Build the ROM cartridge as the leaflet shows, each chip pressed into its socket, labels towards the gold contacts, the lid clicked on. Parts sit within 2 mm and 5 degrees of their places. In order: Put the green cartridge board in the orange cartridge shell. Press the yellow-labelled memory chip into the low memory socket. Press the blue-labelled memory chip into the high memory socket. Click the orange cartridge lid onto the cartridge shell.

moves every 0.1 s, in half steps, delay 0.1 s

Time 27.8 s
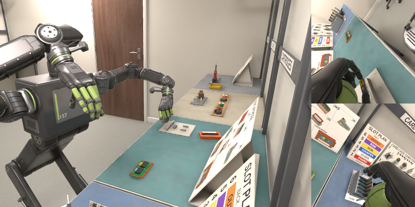C519 R449555401500600500584500446096t515488623i521606624m504606625r487607622l472604602e376537366 L514621528525596489539500592019t517478607i517430608m506456566r490458559l479459553e460565603

L471482396
L469486394
L469490394
Re500500498 L469492394e569510445
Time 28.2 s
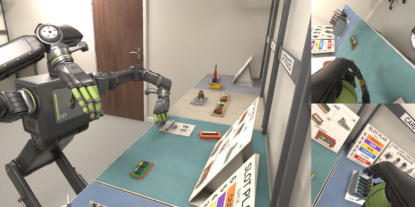C519 R450555401500600500584500446096t515488623i521606624m504606625r487607622l472604602e376537366 L508618506525596490539500592019t517478607i517430608m506456566r490458559l478459554e471568596

Re496494500 L469494394
L469498394498500500500
L467504394t499497498i500505498
L467504396t499496498m500499499r500500499l500500499
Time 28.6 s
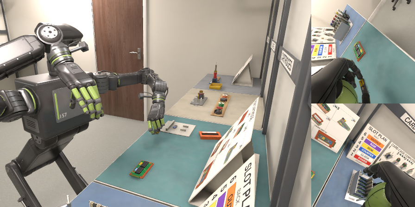C519 R450555401500600500584500446096t515488623i521606624m504606625r487607622l472604602e376536367 L501617483524596490539500592019t517478607i517430608m506456566r490458559l478459554e486570582

L469508396t500495498i501506498m500499498r500499498l500500498
L469512396498498500500i501507497m500499497
L469516400t500494498i501508497r500499498l500499498
L471518406e531510402
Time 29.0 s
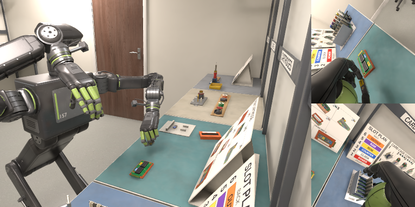C519 R450555401500600500584500446096t515488623i521606624m504606625r487607622l472604602e376536367 L495619460524596490539500592020t517477607i517430608m506455565r490457558l478459552e499574561

L477522422
L481524440m500500499r500500499
L488526470
L496522492t500495498i501507498
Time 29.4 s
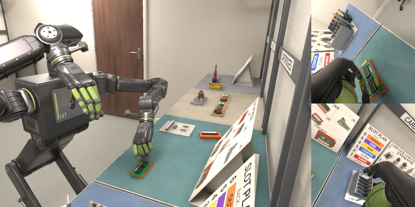C519 R450555400500600500584500446096t515488623i521606624m504606625r487607622l472604602e376536367 L489624443524596490538500592020t517478607i517430608m506455563r490457556l478458551e504577543

L500512502t500497498i501505498
Lt500498499i501504499m500500502r500500501l501501501
Lt499498499m500501503r500501502l501501502
L498498500r500501503
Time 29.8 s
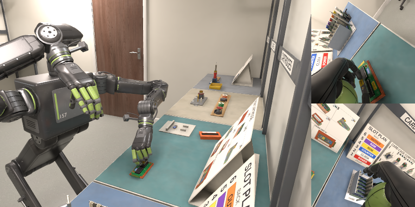C519 R449555401500600500584500446096t515488623i521606624m504606625r487607622l472604602e376536367 L489628441524596489538501592020t517477607i517430608m506455563r490457556l478458551e504579542

Lm500501502l501501502
L500500500500502502500
L500504502502502506500
L500504502502502506500
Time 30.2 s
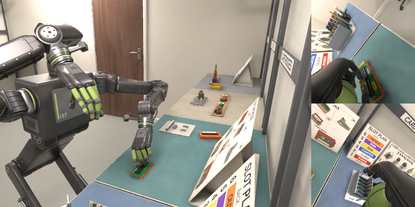C519 R449555401500600500584500446096t515488623i521606624m504606625r487607622l472604602e376536367 L489628441524597489539501592019t516477607i517430608m506456566r490458559l479460553e504579542

L500504500502502506500
L500504500
L500504500500500502500
L500504500500500502500
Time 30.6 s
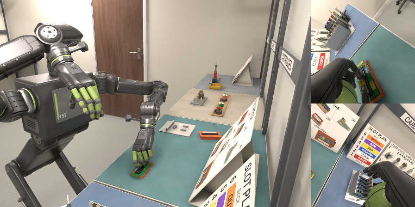C519 R450555401500600500584500446096t515488623i521606624m504606625r487607622l472604602e376536367 L489629441520598490540501592019t516477607i517430608m506456566r490458559l479460554e504580541

L502506500t500497499i500505498
L500508500r500500499
L500510500t501496499i501506498m500499499r500499498l500499499
Li501507498m500499498
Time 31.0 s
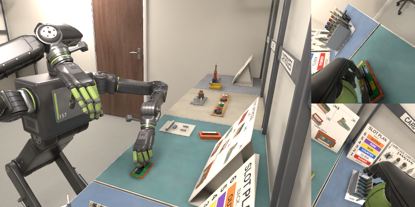C519 R449555401500600500584500446096t515488623i521606624m504606625r487607622l472604602e376536367 L489630441519598490540502592019t516477607i517430608m506456566r490458559l479460553e503580541

Lt500495498i501508497r500499498l500499498
Lt500494498m500499498
Lr500500498
L498502504
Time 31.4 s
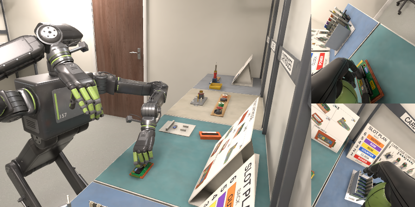C519 R450555401500600500584500446096t515488623i521606624m504606625r487607622l472604602e376536367 L489630440519598490540502592020t517478607i517430608m506455564r490457557l478459551e503580541

L498498504
L498494506500500496500
L494496510490500474500
L490498514481500452500
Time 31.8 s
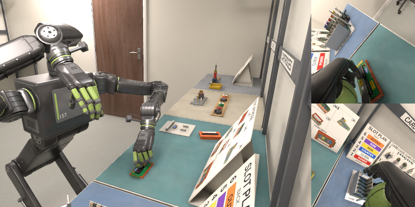C519 R450555400500600500584500446096t515488623i521606624m504606625r487607622l472604602e376536367 L490630441522597489540501592020t517478607i517430608m506455563r490457556l478459551e503580541

L490498512482500462500
hold
L500502500
L502504498
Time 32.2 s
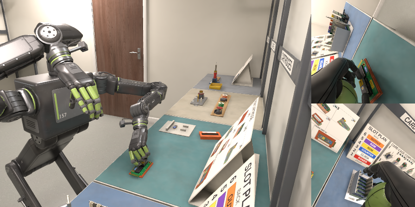C519 R449555401500600500584500446096t515488623i521606624m504606625r487607622l472604602e376536366 L489629442541589480540502592020t517478607i517430608m506455563r490457556l478459551e502582545

L500504500
L498504502
L498504502
hold
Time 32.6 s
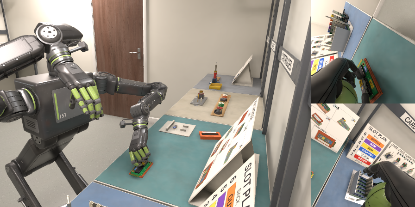C519 R449555401500600500584500446096t515488623i521606624m504606625r487607622l472604602e376536366 L489630442541589480540502591020t516477607i517430608m506455563r490457556l478459551e502582545

hold
L498498502
L498494502
L494494504498500496500
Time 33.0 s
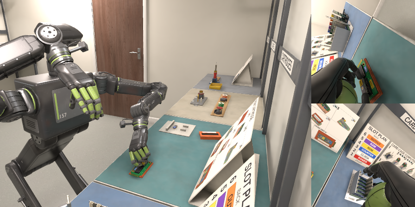C519 R450555401500600500584500446096t515488623i521606624m504606625r487607622l472604602e376536367 L489629442541589480540502592020t516478607i517430608m506455563r490457556l478459551e502582545

L490496506496500494500
hold
L496498502t500496498i501506498m500500499
L498500500500500498500t500498499i501504499m500501501r500500501
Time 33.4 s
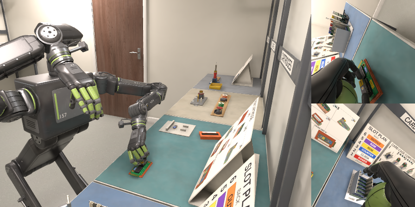C519 R449555401500600500584500446096t515488623i521606624m504606625r487607622l472604602e376536367 L488629443544587479540502591020t516478607i517430608m506455563r490457556l478459551e502583546

L500502498m500501502r500500502l500500501
L500504500m500501503r500501502l501501502
Lt500497499i501505499
L498504502i501506498
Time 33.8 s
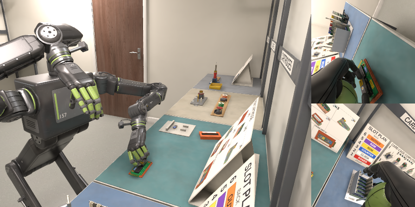C519 R449555401500600500584500446096t515488623i521606624m504606625r487607622l472604602e376536367 L488629442544587479540502591019t516478607i517430608m506456565r490458558l479459553e502583545

Lt501496499m500500499r500499499l500499499
Lt501495498i501507497m500499498
Lr499499498
Lt501494498i501508497m500500498l500499499
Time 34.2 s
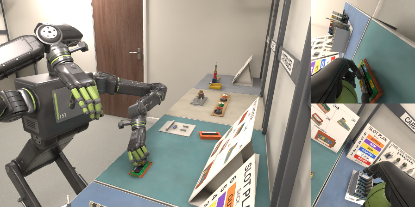C519 R450555401500600500584500446096t515488623i521606624m504606625r487607622l472604602e376536366 L488629442544587479540502591020t516477607i517430608m506455564r490457557l478459552e502583545

L498498502
L498496502500500502500m500500499
L498496506502494506500
L496496508504490510500
